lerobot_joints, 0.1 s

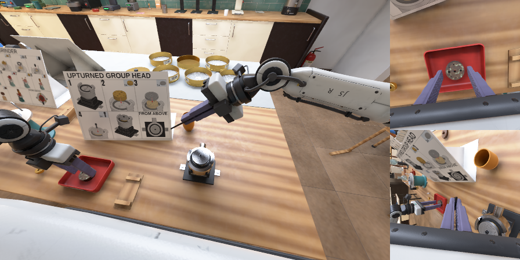R joints 89 30 -87 103 -73 46 -114, 439 94 206, 1 75 -66, -1 -66 -75, 4. L joints 93 107 -108 126 80 -78 21, 264 461 40, 1 0 -100, 1 -100 0, 64. Torso joints 348. Base. Head 10 50. Camera 146 13 512, 63 11 -77, 17 -98 0
{"right_j1.pos": 88.5, "right_j2.pos": 30.2, "right_j3.pos": -87.4, "right_j4.pos": 102.7, "right_j5.pos": -72.9, "right_j6.pos": 46.1, "right_j7.pos": -114.1, "right_grip.pos": 3, "left_j1.pos": 93.0, "left_j2.pos": 106.7, "left_j3.pos": -107.9, "left_j4.pos": 125.7, "left_j5.pos": 80.4, "left_j6.pos": -77.8, "left_j7.pos": 20.9, "left_grip.pos": 50, "t1.pos": 348.0, "forward.pos": 0.0, "left.pos": 0.0, "turn_left.pos": 0.0, "pan.pos": 10.0, "tilt.pos": 50.1}

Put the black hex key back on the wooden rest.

{"right_j1.pos": 88.6, "right_j2.pos": 30.3, "right_j3.pos": -87.3, "right_j4.pos": 102.7, "right_j5.pos": -72.9, "right_j6.pos": 46.1, "right_j7.pos": -114.0, "right_grip.pos": 0, "left_j1.pos": 96.9, "left_j2.pos": 108.1, "left_j3.pos": -100.7, "left_j4.pos": 127.3, "left_j5.pos": 85.7, "left_j6.pos": -87.4, "left_j7.pos": 20.8, "left_grip.pos": 22, "t1.pos": 347.5, "forward.pos": -0.2, "left.pos": 0.0, "turn_left.pos": 0.0, "pan.pos": 9.9, "tilt.pos": 49.9}
